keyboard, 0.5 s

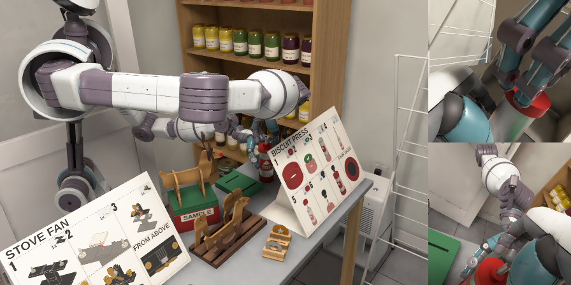R 145 673 1233, 0 100 0, -54 0 84, 65, tips 21 15 153, 34 101 155, 9 101 155. L 139 774 1242, 11 54 -83, -99 0 -14, 26, tips 22 -28 153, 22 -92 154, 9 -56 79. Base. Camera 840, -4 47 88, 100 8 0

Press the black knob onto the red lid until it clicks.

R> d23 r48 w39 q23 z3 thumb 0 1 0 index 0 -2 0 middle 1 -2 1 L> x15
